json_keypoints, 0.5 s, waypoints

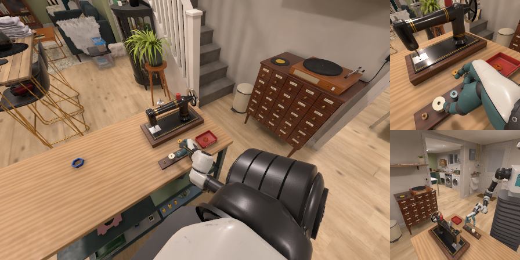R 393 -344 66, 64 30 -71, 43 -90 0, 41, tips 15 9 124, 15 85 125, 7 43 74, -10 40 66, -22 39 59. Base. Head -49 49. Camera 41 -63 732, 43 -50 -75, -76 -65 0
{"arm": {"points": [316.3, -380.2, 150.7, 379.8, -316.4, 65.8, 406.2, -371.1, 66.0], "thumb": [15.1, 8.5, 124.4], "index": [14.8, 85.1, 125.1], "middle": [6.6, 43.3, 73.7], "ring": [-10.2, 40.1, 65.7], "little": [-21.6, 39.0, 59.5]}, "base": [0.0, 0.0, 0.000], "head": [-0.859, 0.851]}

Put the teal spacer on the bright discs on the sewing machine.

{"arm": {"points": [316.9, -380.5, 141.5, 380.4, -316.4, 56.7, 406.9, -371.3, 56.9], "thumb": [15.0, 8.6, 124.4], "index": [14.9, 86.0, 124.9], "middle": [6.6, 43.3, 73.0], "ring": [-10.2, 40.0, 65.5], "little": [-21.3, 39.0, 59.5]}, "base": [-0.1, 0.0, 0.000]}
